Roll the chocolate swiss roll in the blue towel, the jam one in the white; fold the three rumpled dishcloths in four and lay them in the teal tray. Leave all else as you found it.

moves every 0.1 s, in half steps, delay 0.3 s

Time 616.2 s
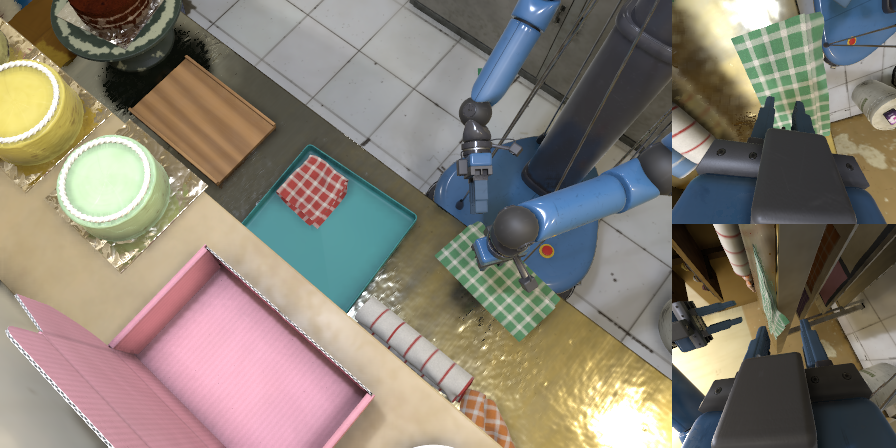C570 R570812363501530405501595530045e605742469 L570795329500600500596500528027e643746359

R498502490 L528500490500464498500
R500502492 L528500490500466498503
R500502492 L528500490500466500500
R500502492 L528500492500464500500
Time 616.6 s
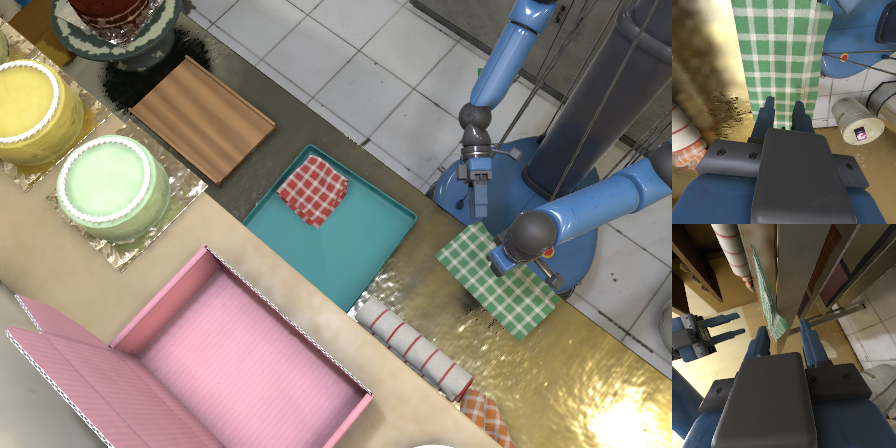C570 R569812360501530405501595530045e602743468 L577795326500600500584500554027e648747360

R500500492 L528502492500464500500
R500500492 L528502492500464500500
R500502492 L526504492500464500500
R500502494 L526504492500466500500
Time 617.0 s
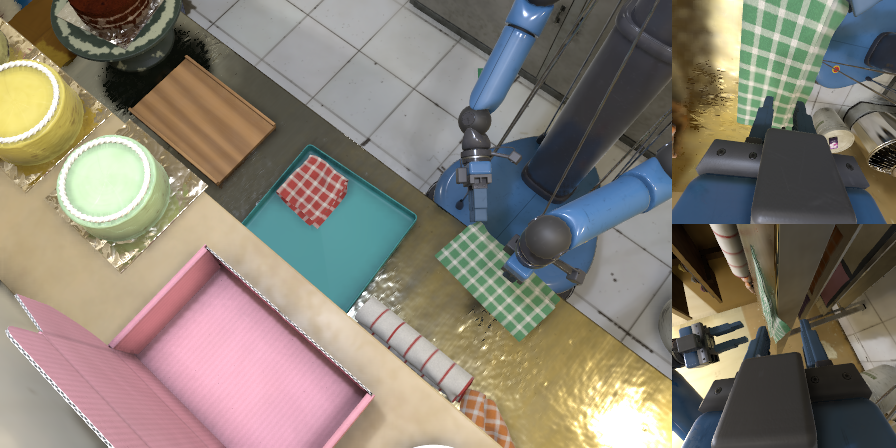C570 R569813358501530405501595530045e601744467 L583795324500600501567500575030e652748362

R500500494 L526504492500466500500
R502500494 L524504492500464500500
R502500496 L522506492500464498500
R500502498 L522506492500464498500
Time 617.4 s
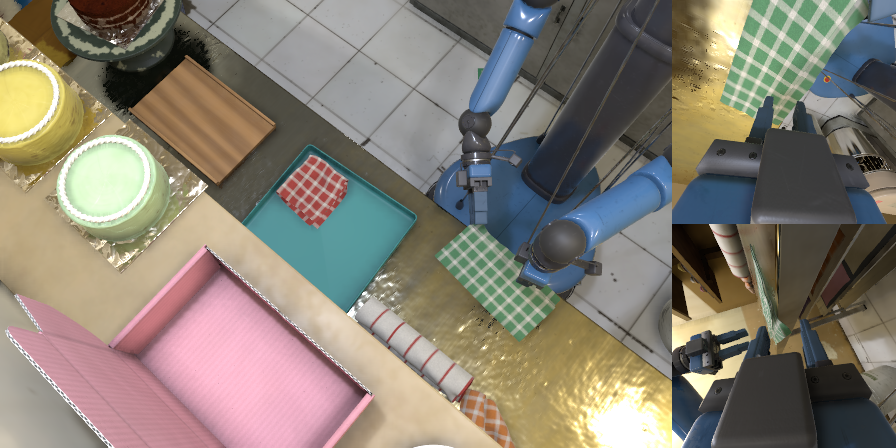C570 R569813357501530405501595530045e600744466 L589795322500600501544500590030e657748363

L522506492500464500500
R500500498 L518504492500464500500
L516506494500466500500
L518508494500466500500
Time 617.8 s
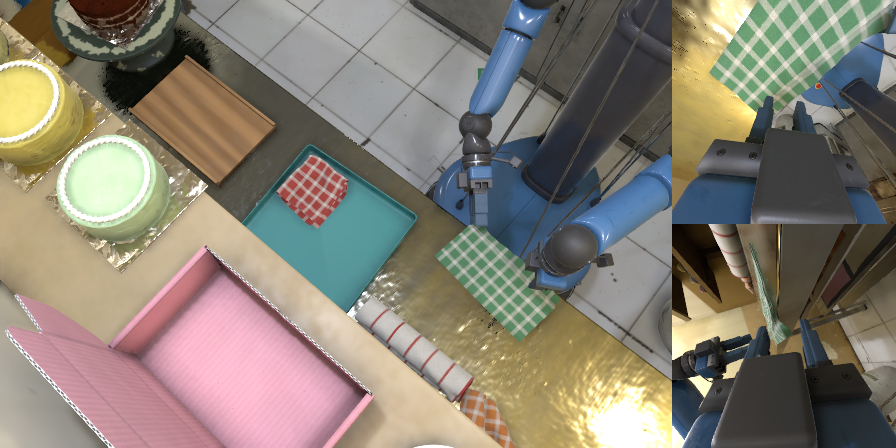C570 R569813356501530405501595530045e599745466 L594797321500600501517499598030e659748365

L518508494500464500500
L516506494500464500500
L514508494500464500500
L514510494500464500500
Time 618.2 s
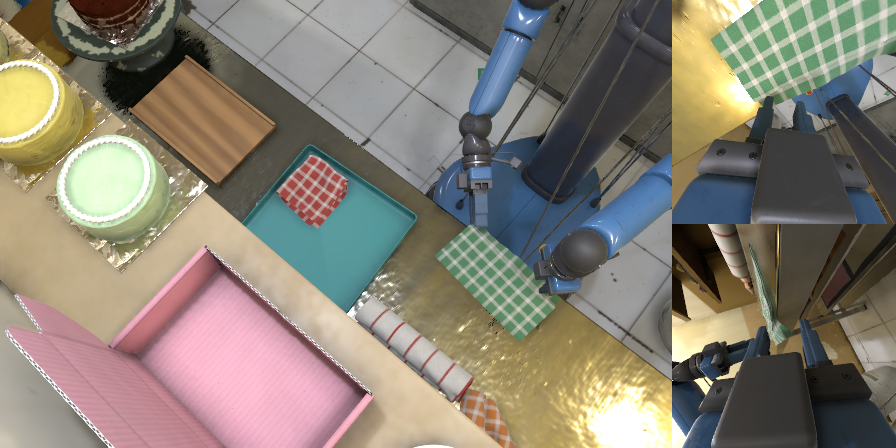C570 R569814355501531405501595531045e599745465 L598798319500600501490499600030e662749366

L514510494500464500500
L512510494500466500500
L510508494500468498500
L508508494498472498500
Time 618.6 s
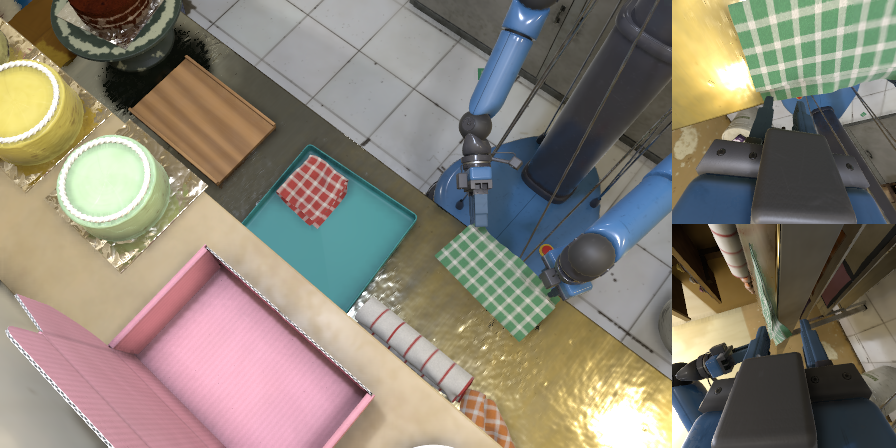C570 R569813355501530405501595530045e599745465 L601800318499600501463499593030e663749367

L504506496498478500500
L504504498500484500500
L502502500500492500500
hold
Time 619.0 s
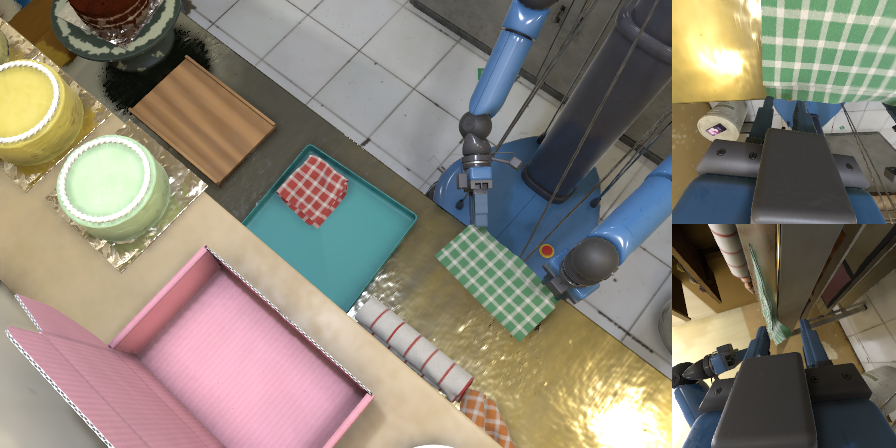C570 R569813355501530405501595530045e599745465 L604802316500600500442500581030e664749368

L500500500
hold
R500498500500500500493
L500504500
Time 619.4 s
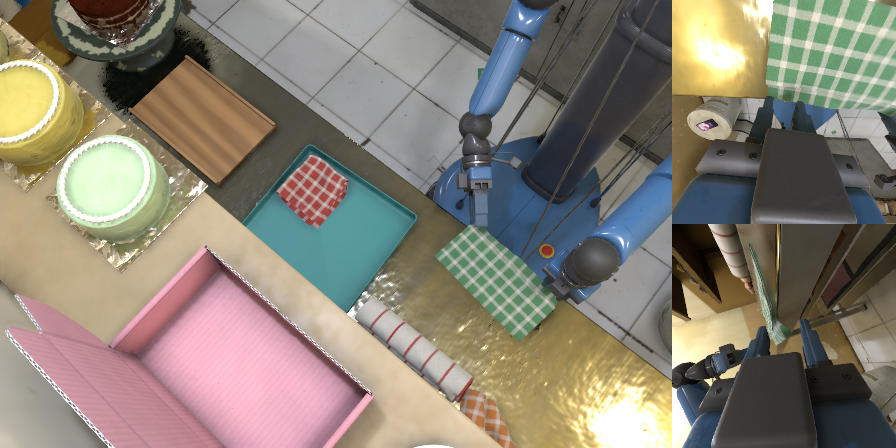C570 R569813355501530405501595530045e599745465 L604803316500600500436500577030e664749368

R500500500500500500481 L500508500
R500500500 L502514500
R500498500500500500488 L502518500
L502518500
R500498502500500500493 L502518500
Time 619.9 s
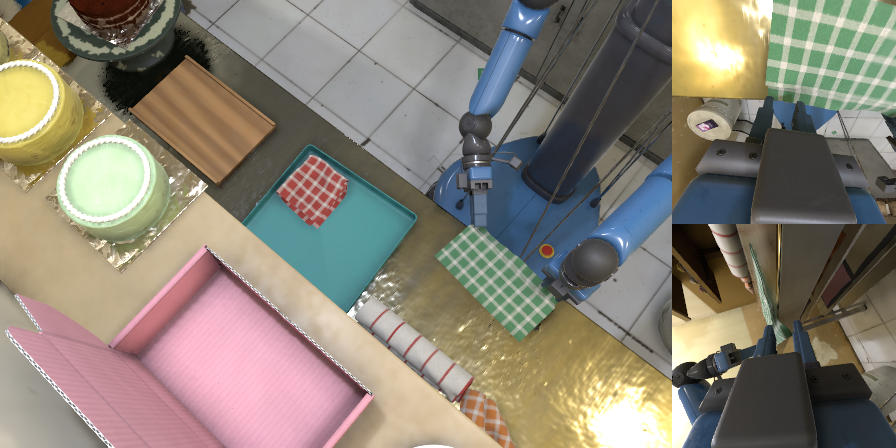C570 R569813355501530405501595530026e599745466 L604804316500600500436500577030e664749368

L502518500
R500498500500500500495 L500516500
L500512500
R500498500 L500508500
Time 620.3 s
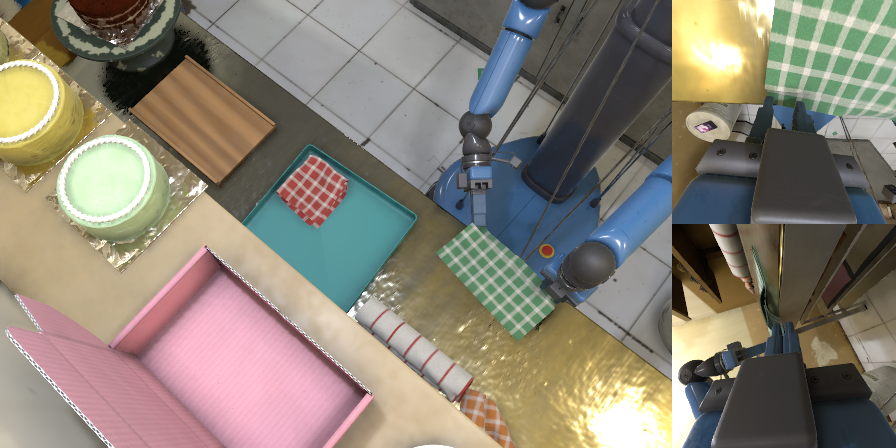C570 R569813356501530405501595530005e599744466 L604808316500600500436500577030e665749368

hold
hold
hold
hold
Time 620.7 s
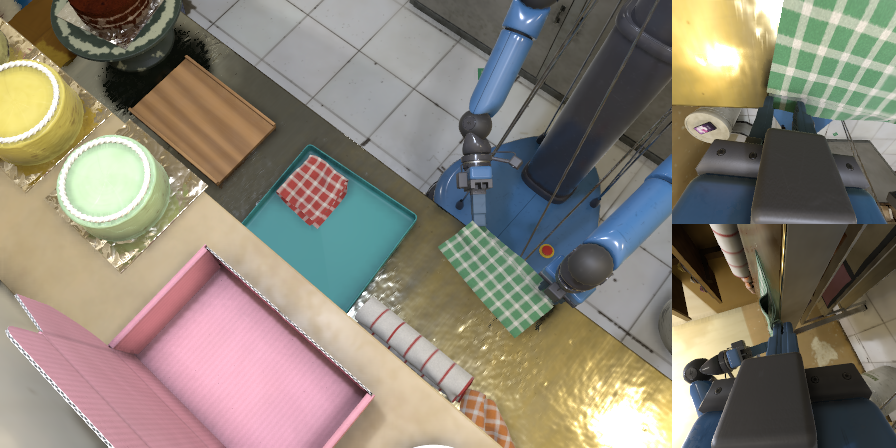C570 R569813356501531405501595531002e599744466 L604811316500600500436500577030e665749368

hold
L500502500
L500504500
L500504500
L500504500
L500506500
L500506500
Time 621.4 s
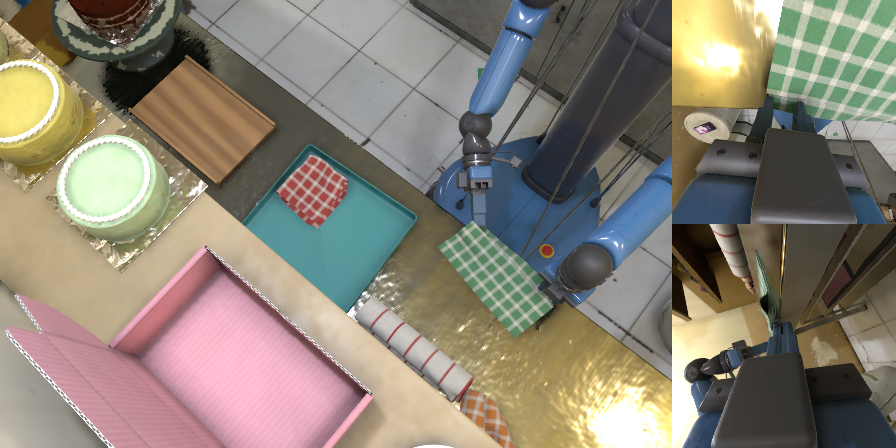C570 R569813356501530405501595530002e599744466 L604812316500600500436500577030e665749368

L500508500
L500506500
L502506500502500500490
L502506500502500500490
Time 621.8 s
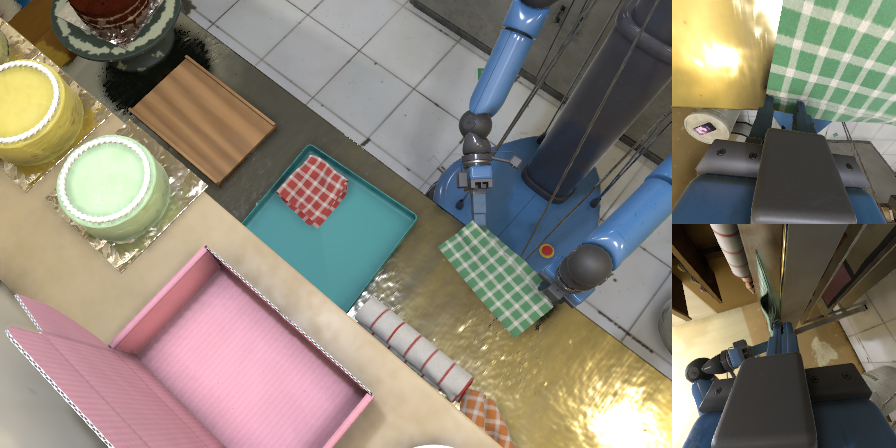C570 R569813356501530405500595530002e599744466 L604812316500600500436500577030e665749368

L500506500500500500490
hold
L502504502500500500495
hold
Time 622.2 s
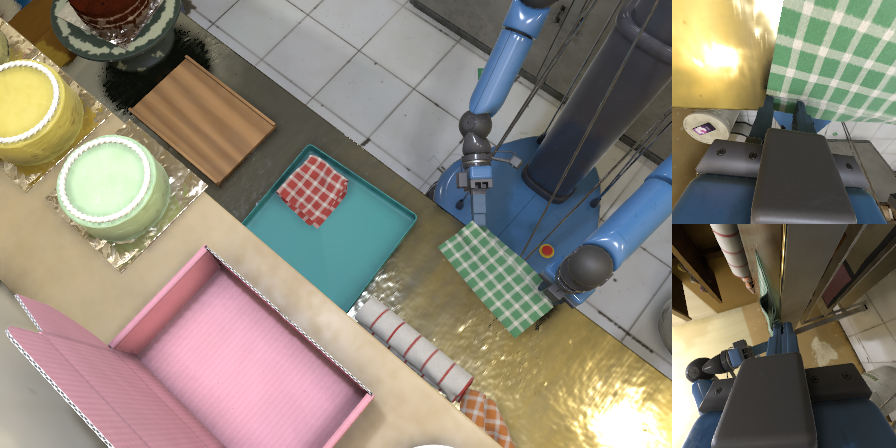C570 R569813356501530405501595530002e599744466 L604812316499600500436500577025e665749368

L502506500
hold
L502506500500500498492
L502506500500500498492
hold
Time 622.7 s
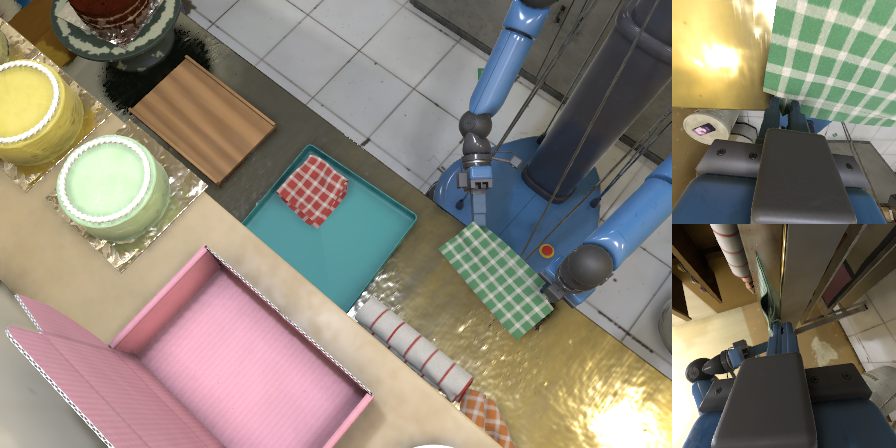C570 R569813356501530405501595530002e599744466 L604812316499600500436499577016e665749369

L502506498500500500495
hold
L504506498500498498500
hold
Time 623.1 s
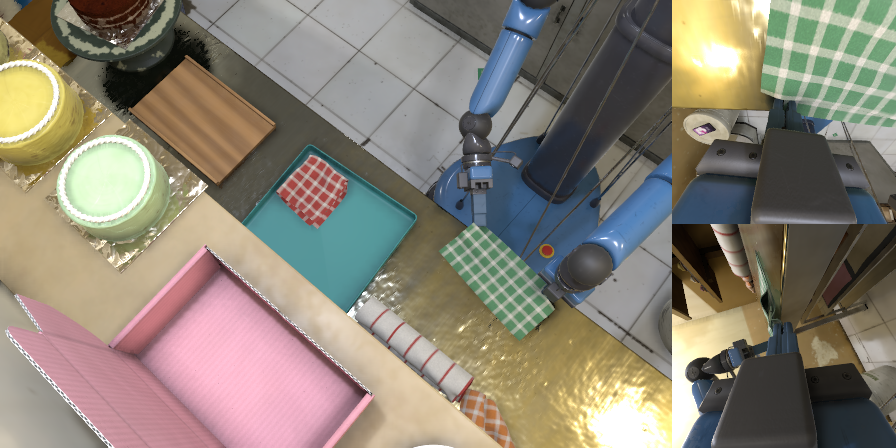C570 R570812355501530405500595530002e599744466 L604812316499600500436500577006e665749368

L504504498500500498500
hold
hold
R500494502506502496500 L504498500
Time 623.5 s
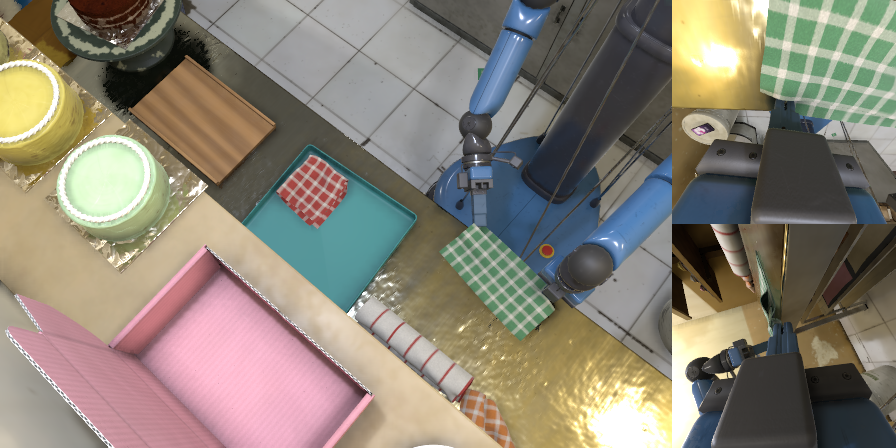C570 R570812355501530405500595530002e599744466 L604812316499600500436499576002e665749368

R502486502510506490500 L504490500
R504478504514508486500 L504480502498498496500
R504472504516508482500 L504472504
R504468504518510480500 L504468504500496498500
R506466504518510480500 L504468504
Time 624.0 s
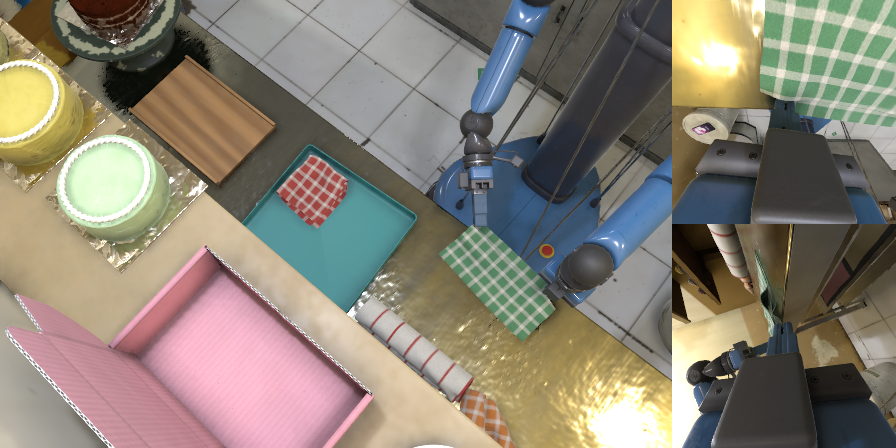C570 R570811355501534406504594534002e599744468 L604811316499600501436499577002e665749369

R504466504518510480500 L504468504
R504468502518510480500 L504468506498498500500
R504468504520508480500 L504466506
R504466506520508478500 L506464506498498502500
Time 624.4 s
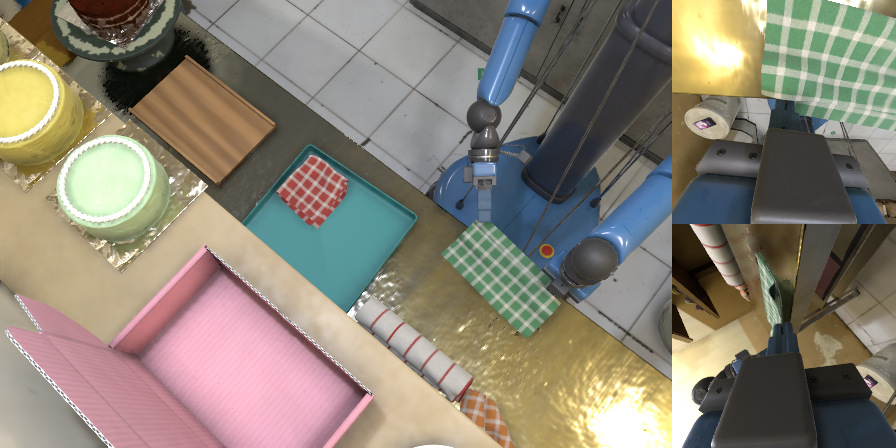C570 R571804356501545411520587544002e600742474 L605804317501600500434500575002e665749369

R502466506520510478500 L506462506498498502500
R504466504520508478500 L508460506496498502500
R504464504520508480500 L508460508496498504500
R504464506520508480500 L508460508496498506500
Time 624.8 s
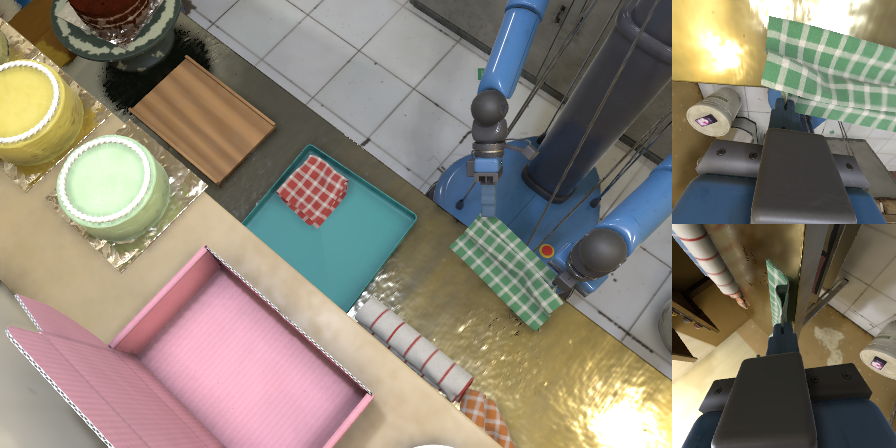C570 R572797357503557418536576554002e600741476 L606797318500600499433501574002e667748370

R506464508520508480500 L510460508494498506500
R506460508518508482500 L512458512494498506500
R510456512516508484500 L514454514492496508500
R514452516514508484500 L516450516492496508500
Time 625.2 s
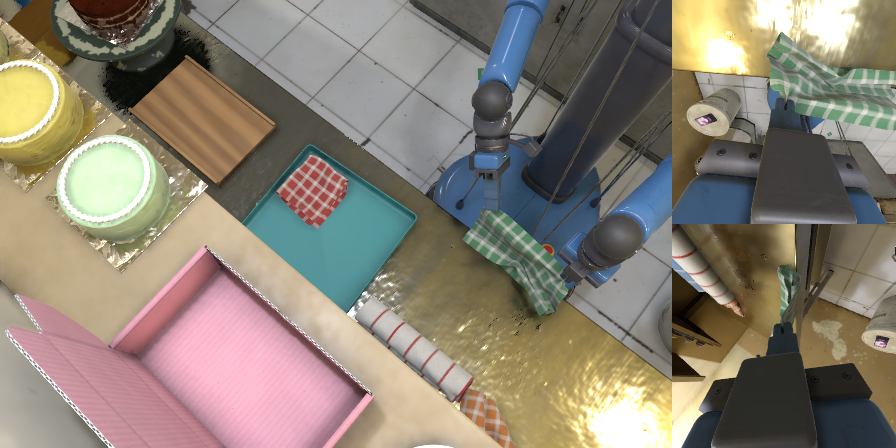C570 R573789358508568427550561562002e599742474 L608788320496600496432501574002e669748372

R516448520514508486500 L520448522490498510500
R518450522512508488500 L524452524488498510500
R520474520510506488500 L522476520492498506500
R516506518510504490500 L518504516
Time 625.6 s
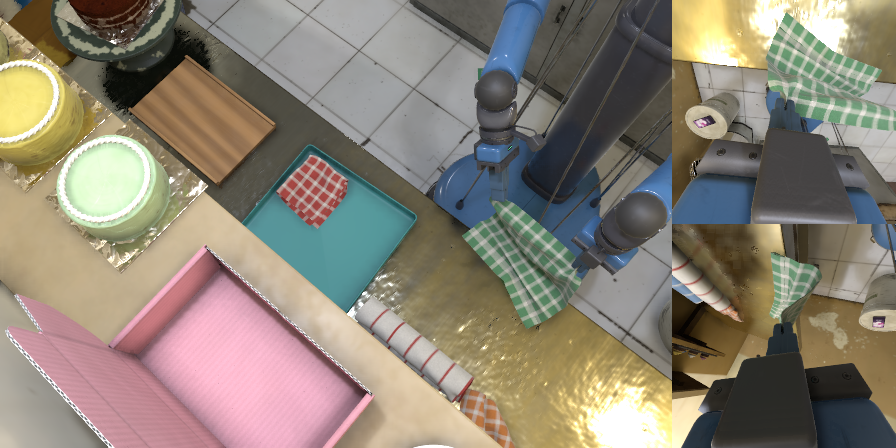C570 R575779360513575435561546565002e598743472 L611778323491599490431501572002e674748376

R510536512510502492500 L512534512504498496500
R506558506508500492500 L506558506508498492500
R502564502510498488500 L502564502510500490500
R500562502516500486500 L500562500510500490500
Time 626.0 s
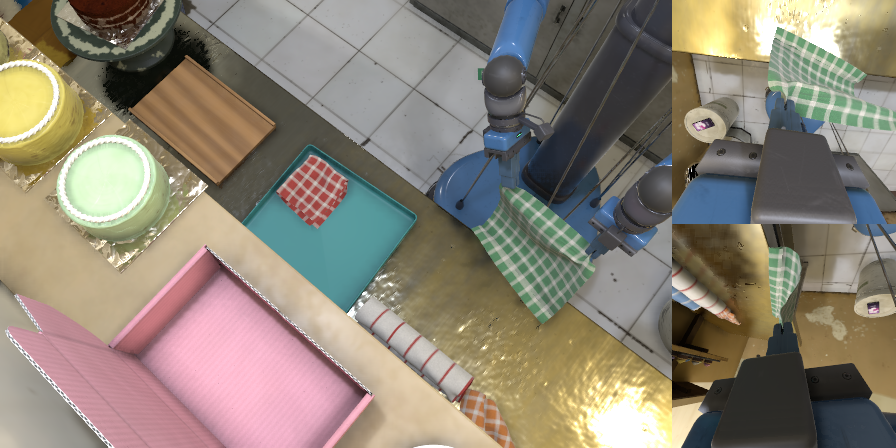C570 R579774365517578440568535565002e598742473 L615772328486598485430501571002e682746382

R498554500518500484500 L498554498510500490500
R496546498518500482500 L498546496510500490500
R496536498516500484500 L498534496508500490500
R496526498514500488500 L498524496506500494500
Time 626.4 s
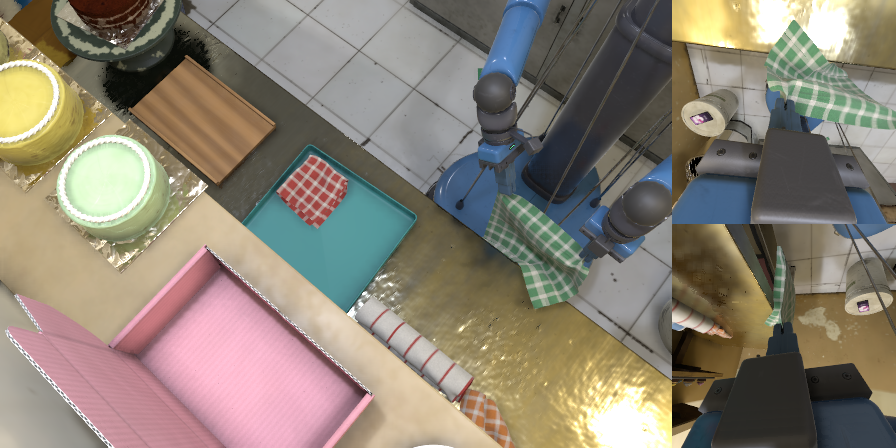C570 R580786365524581447570523567002e598743470 L616785329492599491430501571002e682746382

R498514500508500494500 L500514498504500496500
R500504500
hold
hold
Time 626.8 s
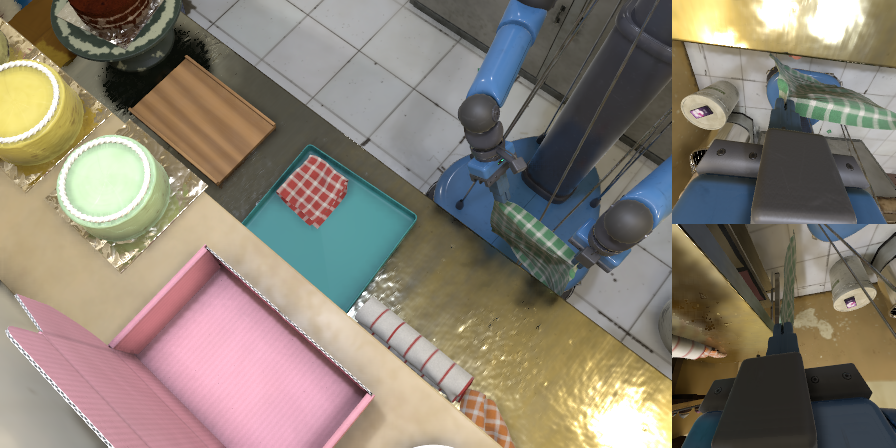C570 R580795365534583457572507569002e596746462 L615793328499600498430501572002e678747379

hold
hold
hold
hold
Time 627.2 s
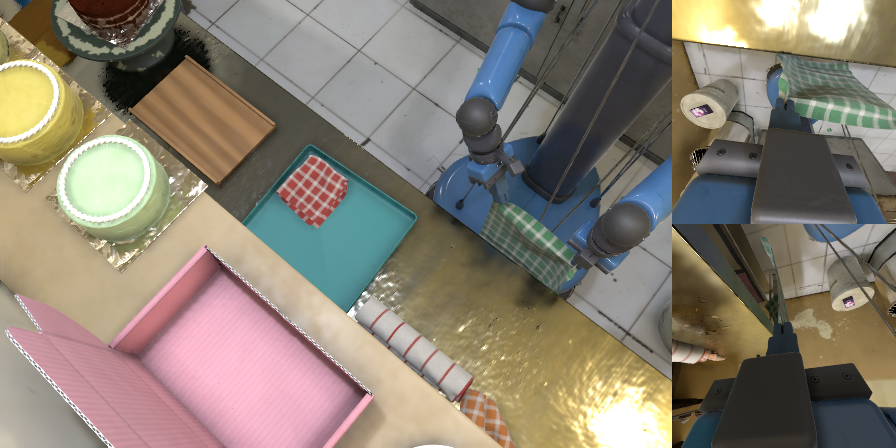C570 R580795365535583457572506569002e595746461 L615794328500600499430501572002e677747378

hold
hold
hold
hold
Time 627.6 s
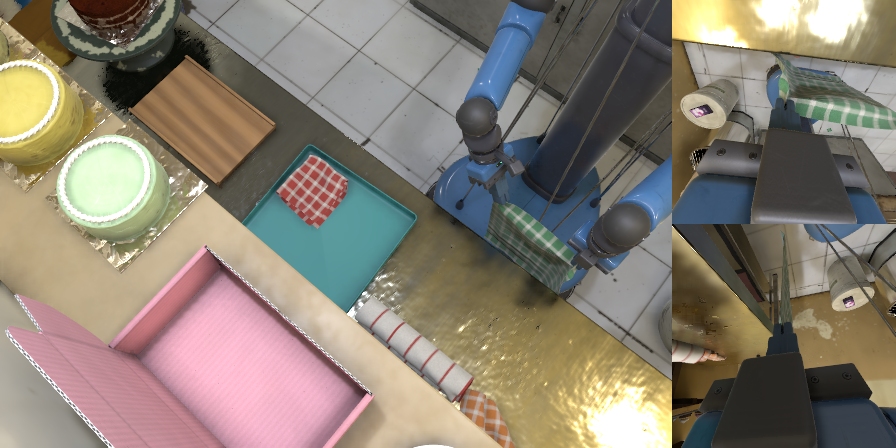C570 R580795365535583457572506569002e595746461 L615794328500600499430501572002e677747378

hold
hold
hold
hold
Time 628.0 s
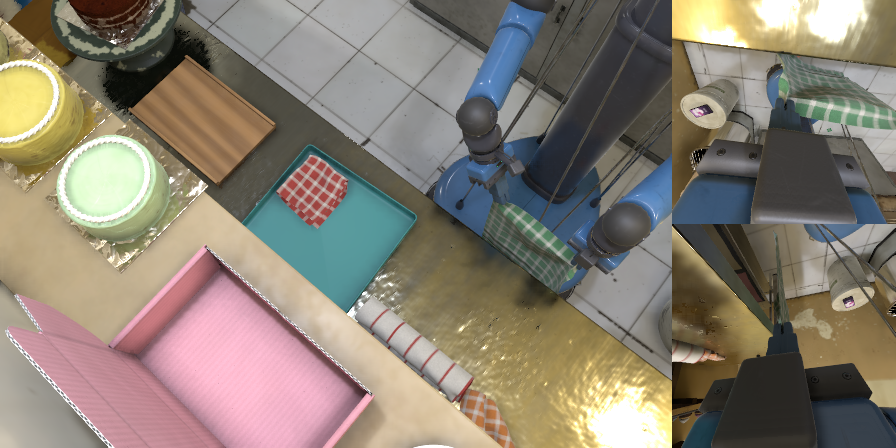C570 R580795365535583457572506569002e595746461 L615794328500600499430501572002e677747378

hold
hold
hold
hold
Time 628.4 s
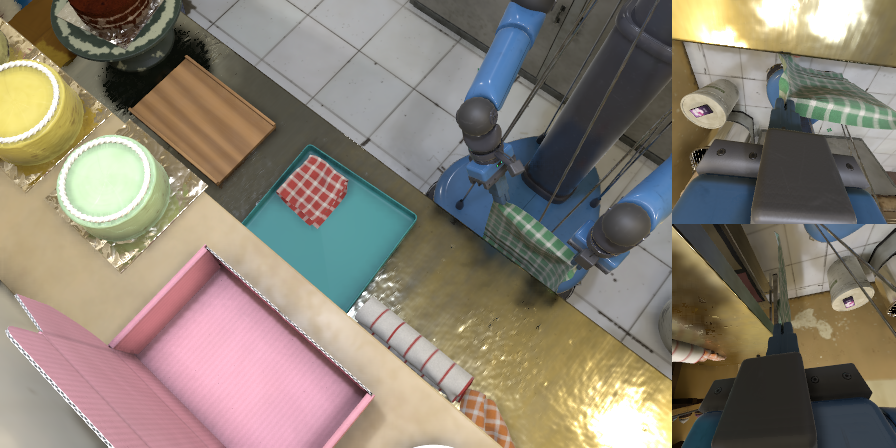C570 R580795365535583457572506569002e595746461 L615794328500600499430501572002e677747378

hold
hold
hold
hold
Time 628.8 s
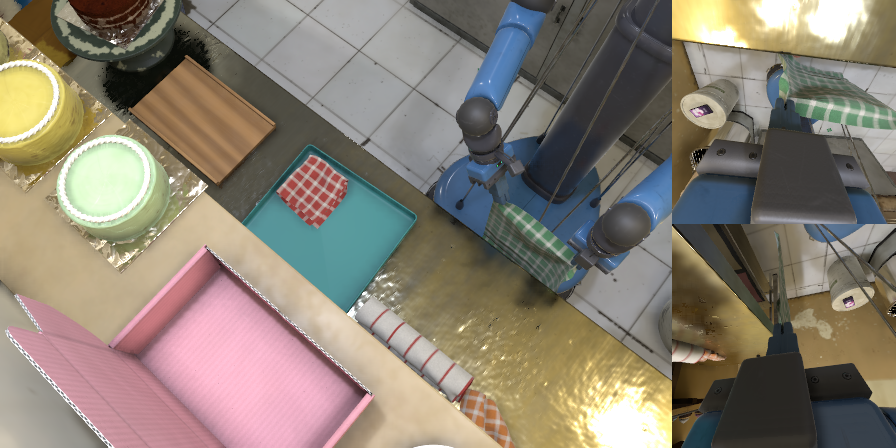C570 R580795365535583457572506569002e595746461 L615794328500600499430501572002e677747378

hold
hold
hold
hold
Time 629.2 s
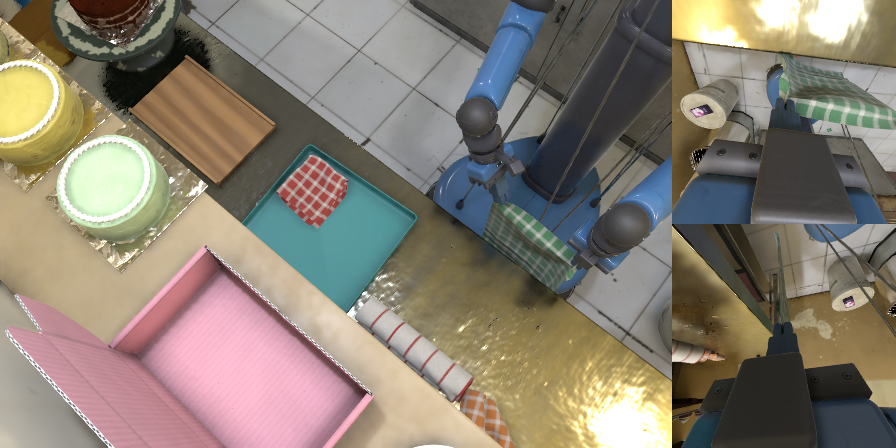C570 R580795365535583457572506569002e595746461 L615794328500600499430501572002e677747378

hold
hold
hold
hold
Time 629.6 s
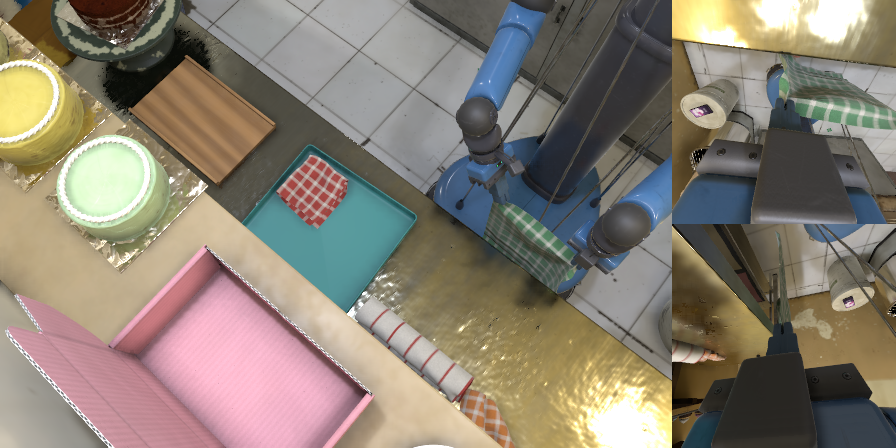C570 R580795365535583457572506569002e595746461 L615794328500600499430501572002e677747378

hold
hold
hold
R496506500502502498500 L496506494500502498500
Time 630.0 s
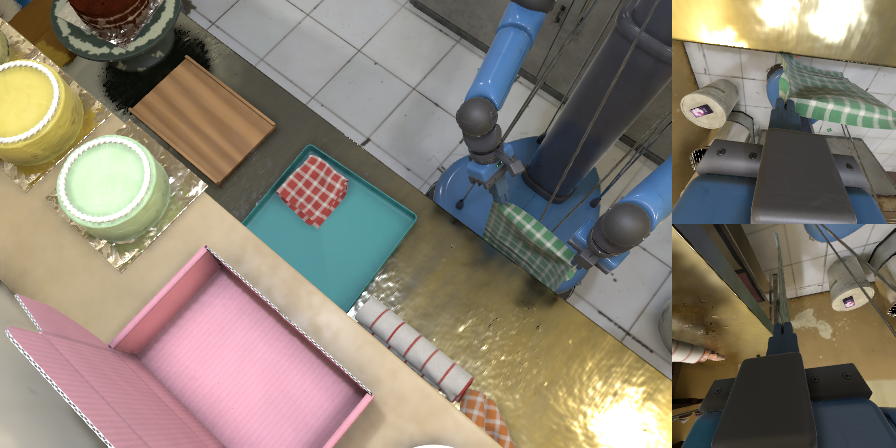C570 R580795365535583457572506569002e595746461 L615794328500600499430501572002e677747378

R494514498504504498500 L490516490502504496500
R490522492504508496500 L482522484504506496500
R486526488504508496500 L478526480506506494500
R482522486504506496500 L476524478506506494500
R480516486504504498500 L476518476506504494500
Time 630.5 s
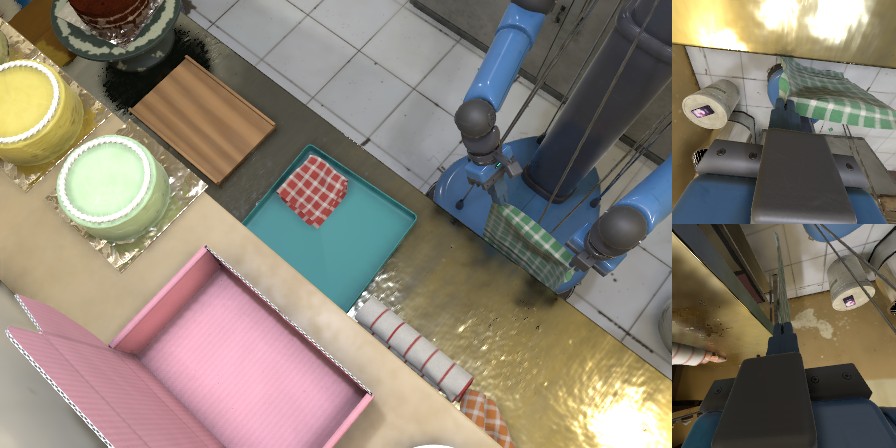C570 R579797364535584458573504568002e595746460 L614796327501600500431501573002e675747377

R478512484 L474512476504502494500
R476510482 L472508476504500494500
R470506476 L472506474504500494500
R468506474500502500500 L470504472504500496500
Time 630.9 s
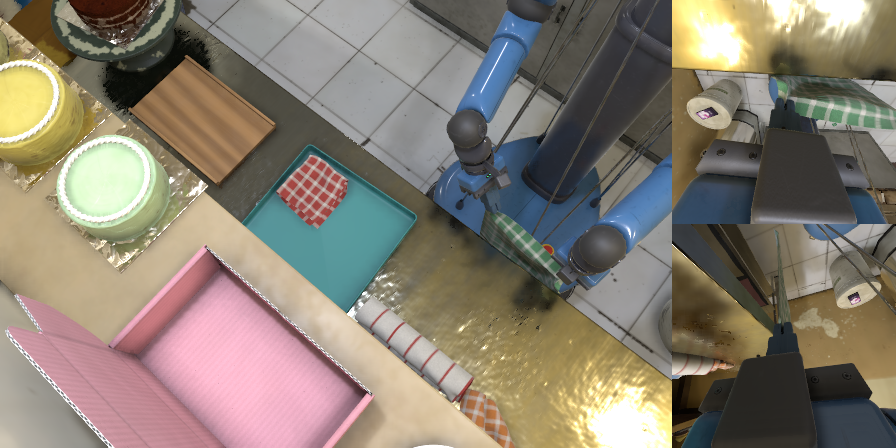C570 R575802361536583458576500565002e593747456 L609801323506600504435500576002e667748371

R466504474 L468504472502500496500
R466502472 L468502472502500496500
R468498474 L470498472502500496500
R468496474 L470496472502500496500
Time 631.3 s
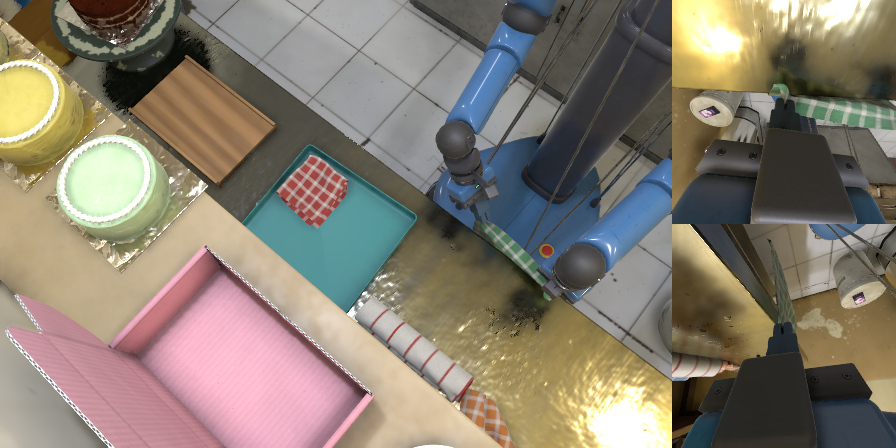C570 R569804356535583458577500564002e590748449 L603803317510599508435500576002e658748363

R468494474 L470494472
R468492474 L468492472502500498500
R468490474 L468490474
R470490474 L470488474
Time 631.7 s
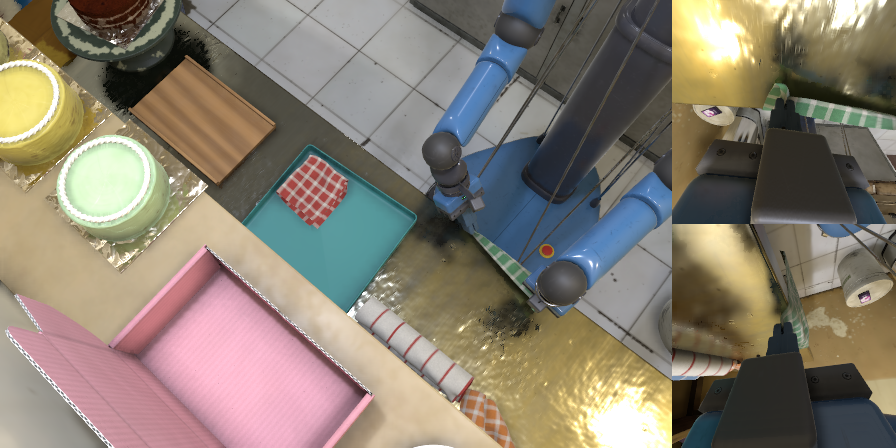C570 R562804350535583457577500564002e585749442 L596803311513599510435501576002e650747356

R472488476 L472486474
R470484476 L472484474
R470480476 L472482476
R472478478 L472478476
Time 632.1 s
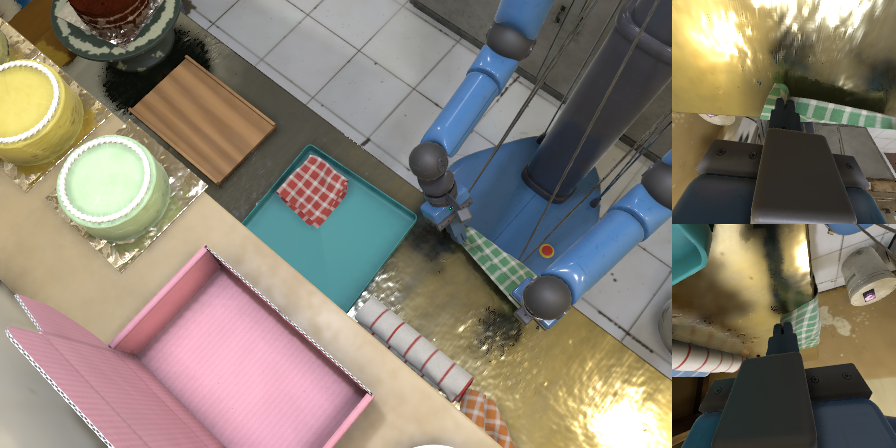C570 R555802344535583458577500564002e580748434 L589801305514598511435500576002e642744350

R474476480 L474474476
R474474478 L474474476
R474474478500500502500 L476474478
R476474480 L478474478
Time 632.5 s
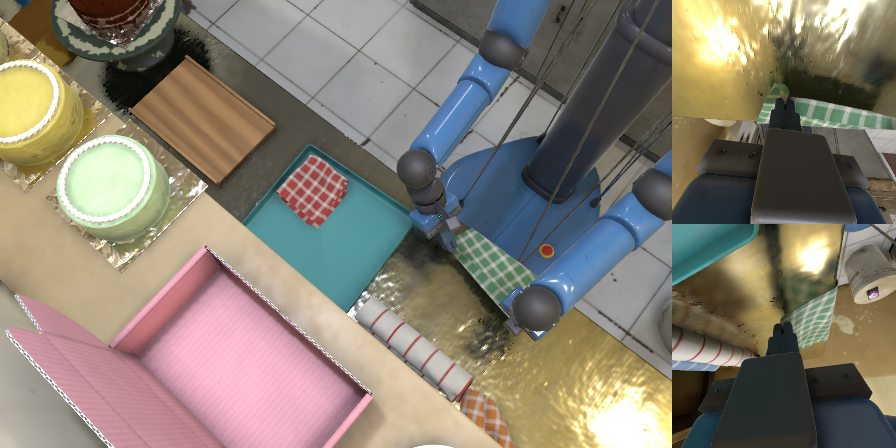C570 R549798339535583458577500564002e576747428 L582797300514598511435500576002e636741344

R478474482498500502500 L478474480
R480476484498500504500 L480476484
R484480488 L486480488
R490486494500500502500 L492486490
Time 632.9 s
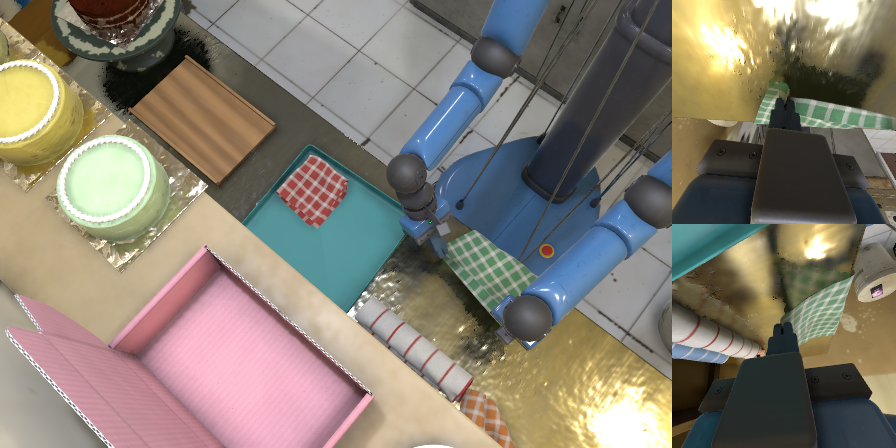C570 R543792334535584457577501564002e571745423 L577791295514598511435500576002e630737340

R494492498 L496494494
hold
hold
hold
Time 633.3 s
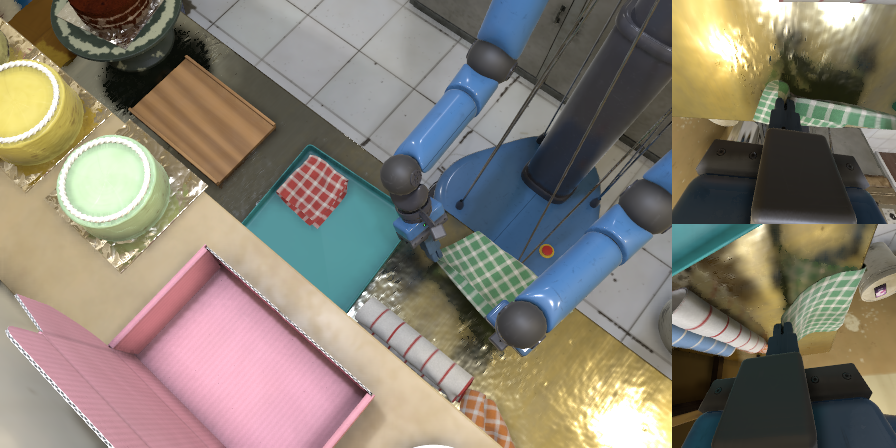C570 R540788331533584456577503564002e569744420 L573787292514598511435501576002e626735337

hold
hold
R498500496500498500500 L504498498
R498500490500496500500 L506498496500496500500
